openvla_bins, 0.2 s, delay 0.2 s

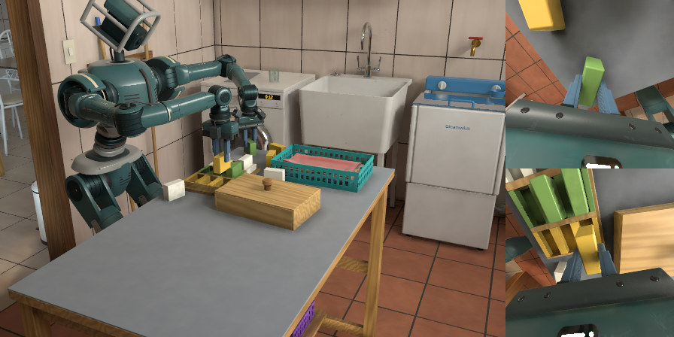R -103 -36 1724, 1 94 35, 90 14 -42, 27. L -12 -103 2115, 2 93 36, -92 16 -37, 27. Base. Camera 693, -1 -94 -35

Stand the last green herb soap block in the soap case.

128 136 131 128 128 128 0 128 128 128 128 128 128 0 128 128 128
